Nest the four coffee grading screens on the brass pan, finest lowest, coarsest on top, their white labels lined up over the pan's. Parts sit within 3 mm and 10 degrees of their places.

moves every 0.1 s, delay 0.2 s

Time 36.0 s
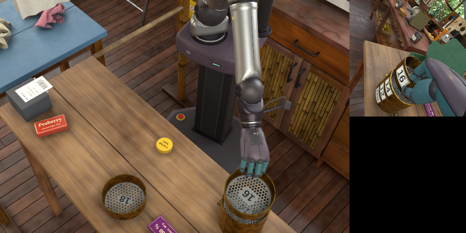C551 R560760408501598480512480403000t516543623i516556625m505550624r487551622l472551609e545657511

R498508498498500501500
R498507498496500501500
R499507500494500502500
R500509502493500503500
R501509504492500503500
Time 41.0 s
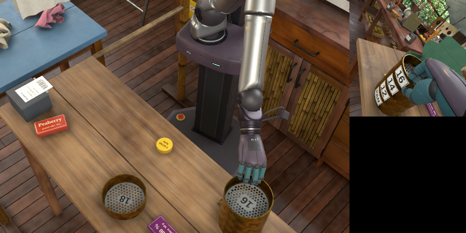C551 R560769407499595470506470405000t515542623i520557625m505551624r487551622l473552609e561663508

Ri496487494
Rt491527487i496488495
hold
Rt493525487i498484493
hold
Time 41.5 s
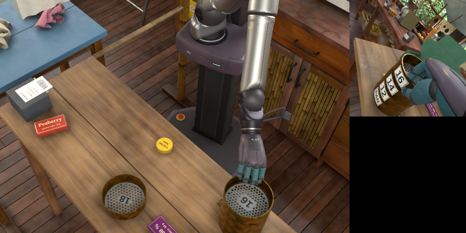C551 R560769407498595469503470405000t516541623i522557625m505550624r487551622l473552609e564663509

hold
Ri500482492
hold
hold
Rt494526487i497486494
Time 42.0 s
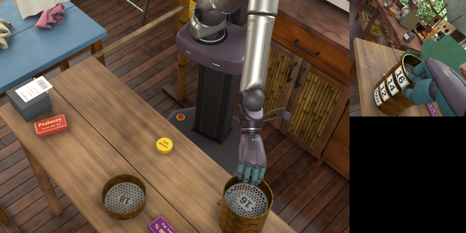C551 R559769407498595469503470405000t515541623i522556625m505550624r487551622l473552609e564663509

hold
hold
Ri499484493
hold
hold
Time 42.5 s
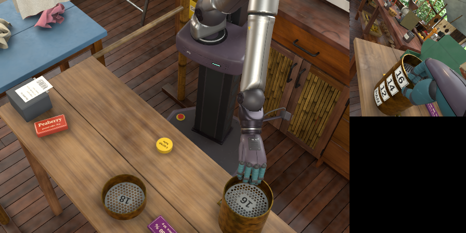C551 R559769407498595469503470405000t515541623i521556625m505550624r487551622l473552609e564664509

R499499502500501500500t497513495i499492497m500497499l501498499
R499498502t499500500i499500500m500500501l499500500
Rt500498500i499502500m500502500r500502500l499502500
R499495501t499496500i500504500m500504500r500505500l498505500
R499487501t499490500i500510500m500513500r500516500l499513500
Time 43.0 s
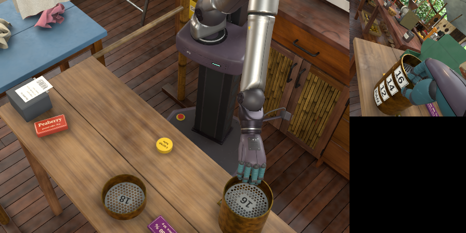C551 R559769407498595470502470405000t516539624i521557625m505551625r487551622l473553609e564663509

R498476502t499485500i500514500m500513500l500517500
R491464505t500488500i500508500m499513501r501510499l500510500
R480459509t500494501i500502500r500506500l501506500
R462468513500502500500l500502500
R446483515501504500500t500501500
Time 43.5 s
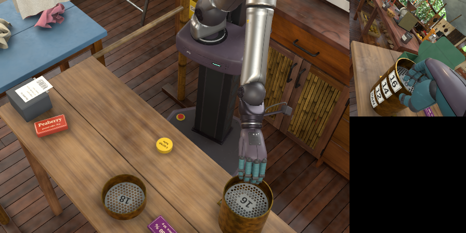C551 R558761407498595470502470405028t515525624i521570625m505566625r488566621l472569609e562660512

R435498515501507500500r500501500
R431508514501508500500
R430515513501509500500
R430519512501510500500
R430522510501511500500
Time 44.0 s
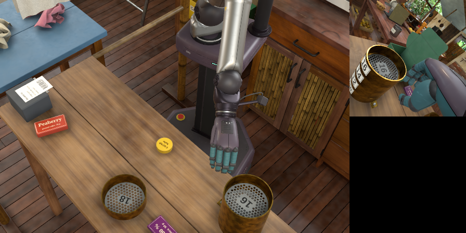C551 R536757412495596471495471405027t515526624i521568625m504568625r487569622l472571609e548654516

R431524509501511500500e479510479
R432526508502512500500e480513477
R432527508502512500500e480516475
R433528507502513500500
R433529507501514500500
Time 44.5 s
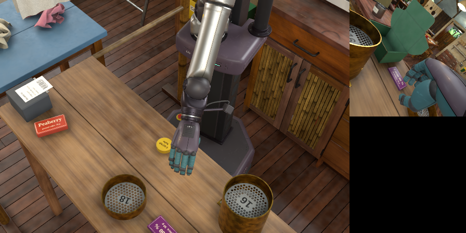C551 R508767416491596474481473406027t515526624i521568625m504568625r487569622l472571609e537656510

R435530506501514500500
R439530506501512500500
R450527505501509500500
R462524505
R477516504
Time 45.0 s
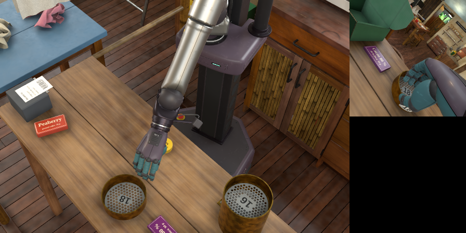C551 R483779418487597478464475410027t515525624i521568625m504568625r487569622l472571609e529664499

hold
R495502502
hold
hold
hold
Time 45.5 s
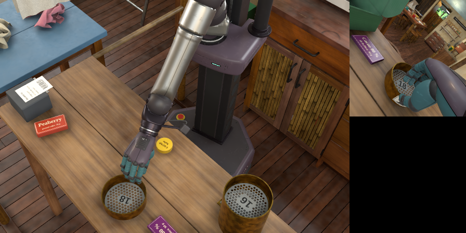C551 R475784419487597479462475411027t515525624i521568625m504568625r487569622l472571609e523669495

R500511501t500504500i500495500m500495500r500494500l500495500
R500522501
R501530501i500495500m500495500l500495500
R500530501t500503500i500494500m500495500r500494500l500494500
R500523501t500503500i500495500m500495500r500494500l500494500
R500516501t500503500i500494500m500495500r500494500l500494500
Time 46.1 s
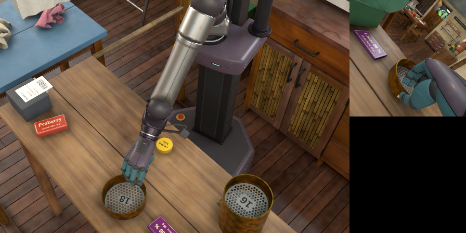C551 R475790419487597479461475411019t515529624i521563625m504563625r487563622l472566610e523673491

R500509501t500504500i500494500m500494500r500494500l500494500
R500505501t500504500i500494500m500495500r500494500l500494500
R500503502t500504500i500500499m500494499r500494500l500494500
R500502502t500504500i500501499m500495499l500495500
Rt500504500
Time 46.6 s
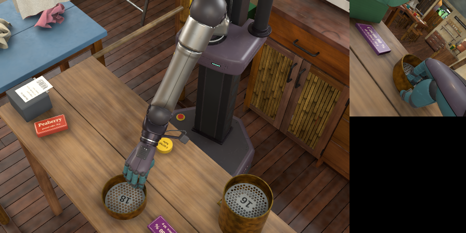C551 R475796418487597479461475411006t515534624i521556626m504555626r487554622l472556610e523678487

Rt499500500i500499500m500501500r500498500l500497500
Rt501511496i499492498m500499499
Rt502521491i499487495m500496497
Rt503523490
Rt502521491i500487495m500495498r500499500l501497499
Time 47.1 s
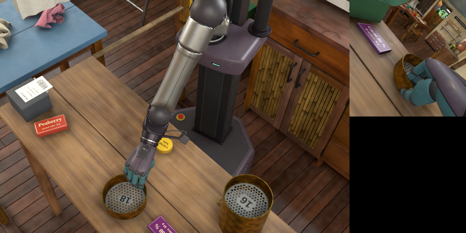C551 R475797419487597479462475411001t515538624i521556625m504551624r487550622l472552610e523678487

R500499501
Rt500520491
R500498501t500522490i498485494r500499499l500497499
R500491501t499523490m501496498
R501482500m501495498
R507470497500502499500t500525488i500484493l500497499
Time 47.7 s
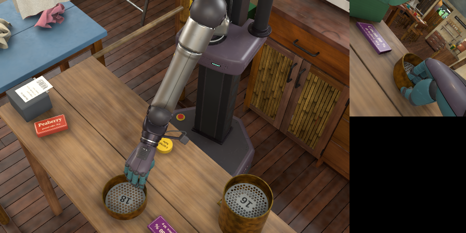C551 R475797419487597479462475411000t517540623i521555625m504549624r487549622l473551610e523679487

R515461493500503499500m500494497
R527453487500506499500t499527487i500482492
R537449483501509498500
R546448481501511497500
R552449480501513497500
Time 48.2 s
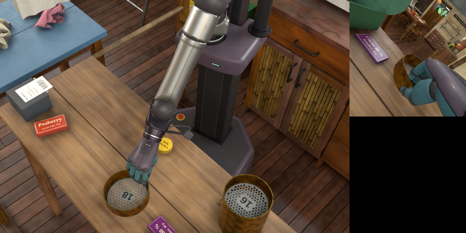C551 R479786417487597480459476412000t518541623i521555625m504548624r487548621l473550610e527671492

R557452481501513497500
R561455481501512497500
R563458483501512497500t497527487e570509519
R565460484501511497500e562512519
R566463486501510498500e556514518
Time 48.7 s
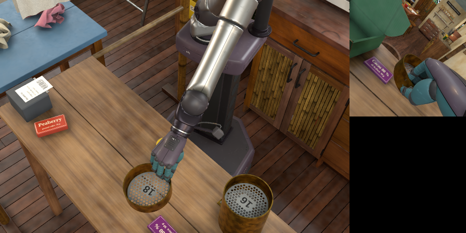C551 R499768409489598484444480420000t518541623i520555625m504548624r487548621l473550610e554667500

R568466487501509498500e549516517
R569469488501509499500t496526486m501493496e543517515
R570472489501508499500e537518513
R571474491501507499500
R572477492501506499500
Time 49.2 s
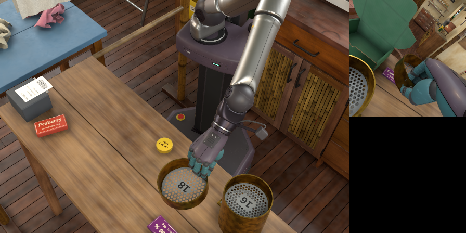C551 R525754402491599487432485428000t518541623i520555625m504548624r487548621l473550610e576672507

R572480493501505499500
R570484493501504499500t495526487
R564489494500503499500
R555496495500502500500
R540504497
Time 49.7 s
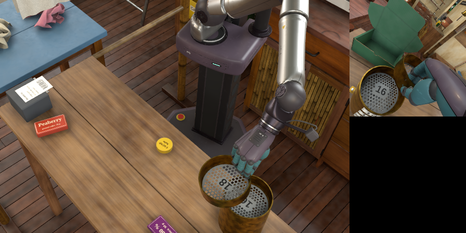C551 R554745398492599490426487434000t518541623i520555625m505548624r487548621l473550610e587678511

R526509498
R513509500t494526487
hold
hold
hold
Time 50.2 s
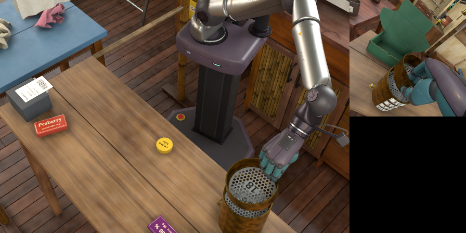C551 R570747396492599490425488435000t518541623i520555625m505548624r487548621l473550610e591684510

hold
R499505501499498502500
R498512501498496504500t493525488
R497516501
R497515501499497503500
R496511501
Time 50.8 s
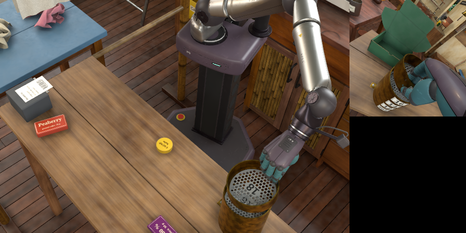C551 R570749396492599490426487434000t517541623i520555625m505548624r487548621l473550610e592685510

R495508501499499502500
R496507501498500504500
R498506501498500506500
R500508502498500508500t492526487
R502509502497500508500
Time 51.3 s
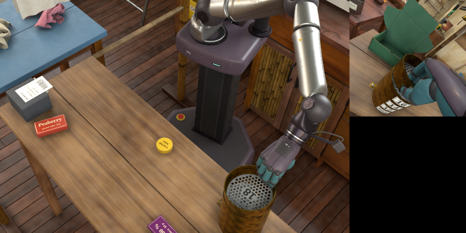C551 R568755396488599488428483432000t517540623i520554625m505548624r487548621l473550610e594688510

R503509502497500508500
R503507502497500507500
hold
hold
R500499502t491525487
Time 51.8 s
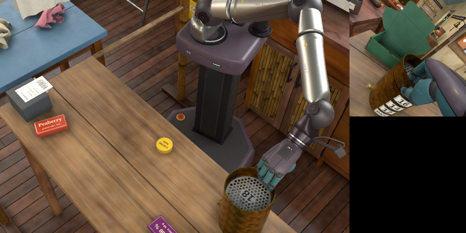C551 R569758396479597485430474433000t517540623i520554625m505548624r487548621l473550610e598694511

hold
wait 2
R500498502500500500500t497518492i500486494m500494496l500498499
Rt497507498i500495499m500498499l500499500
R499497501t500499500i500501500m500501500r500501500l500501500
R500495501t499497500i499503500m500504500r500504500l500503500
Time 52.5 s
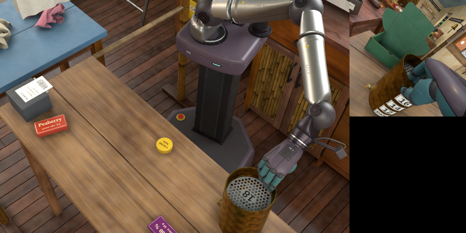C551 R569759396477596485431473433000t518540623i521554625m505548624r487548621l473550609e599695511

R500488501t499496500i499506500m500505500r500506500l500505500
R500478502t498483500i500517499m500522501r499519501l499522500
R500463503t498475499i500523499m500525501r500524501l499526500
R502452505t498482500i501517500m499520501r501519500
R510445512i501508500m499510500l500511499
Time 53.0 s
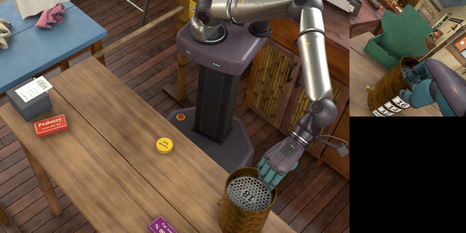C551 R569755396477596484431473433019t516529624i520566625m505562625r487560622l473564610e599694511

R520446521m499504500r500506500e501479522
R528455529i500499500
R532467533
R530480531
R524488526
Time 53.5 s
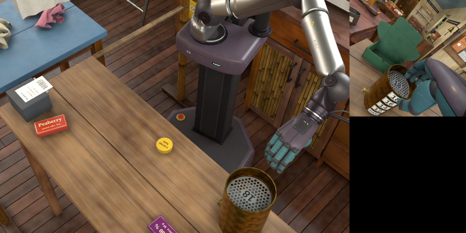C551 R576736402477596484431473433047t515515624i521578625m504577625r487577622l473580609e598685518

R515494517
hold
hold
R500499502
hold
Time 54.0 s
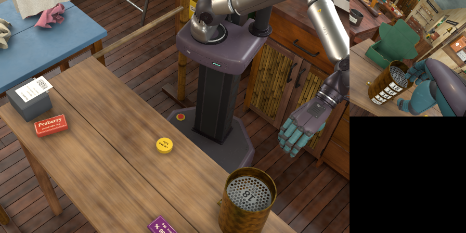C551 R583732410477596484431472433047t515515624i521578625m504578625r487578622l473580609e600682527

hold
hold
hold
hold
hold
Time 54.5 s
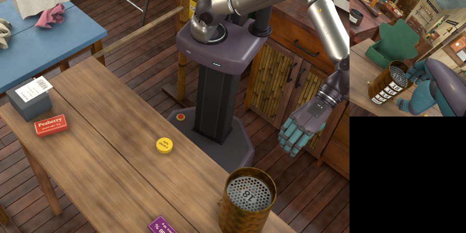C551 R583732410477596484431473433047t515515624i521578625m504578625r487578622l473580609e600682527

hold
hold
hold
hold
hold
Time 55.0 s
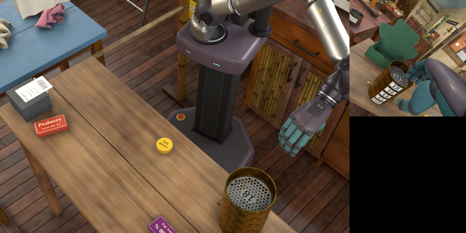C551 R583732410477596484431473433047t515515624i521578625m504578625r487578622l473580609e600682527

done
